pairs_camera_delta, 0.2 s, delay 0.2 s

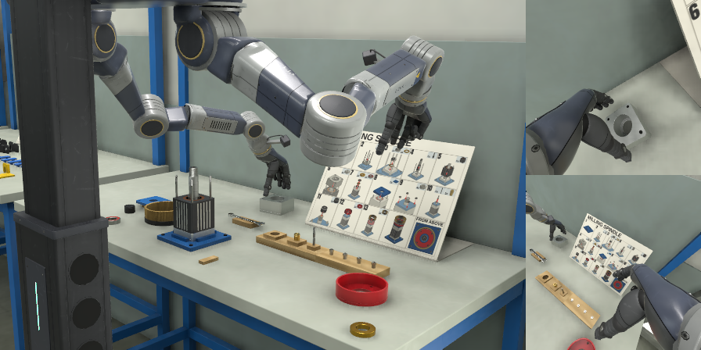R 270 -63 1328, -31 87 38, 49 -19 85, 96, tips 15 -12 123, 24 106 124, 6 106 126, -10 41 66, -22 39 59. L 42 42 1903, 0 98 22, -58 18 -80, 96, tips 15 9 124, 21 -103 125, 4 -103 125, -12 -104 122, -28 -103 103. Base. Camera 1382, 1 -98 -22

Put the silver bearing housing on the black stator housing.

R: position x=+0 y=+0 z=+0 thumb thumb_x=+0 thumb_y=+0 thumb_z=+0 index index_x=+0 index_y=+0 index_z=+0 middle middle_x=+0 middle_y=+0 middle_z=+0 ring ring_x=+0 ring_y=+0 ring_z=+0 little little_x=+1 little_y=+0 little_z=+0 | L: position x=+0 y=+24 z=+4 rotation rx=+0.2 ry=-0.1 rz=+0.5 thumb thumb_x=+0 thumb_y=-1 thumb_z=+0 index index_x=+0 index_y=+0 index_z=+0 middle middle_x=+0 middle_y=+0 middle_z=+0 ring ring_x=+0 ring_y=+0 ring_z=+0 little little_x=+0 little_y=+0 little_z=+0 | base forward=+0 left=+0 turn_left=+0.0
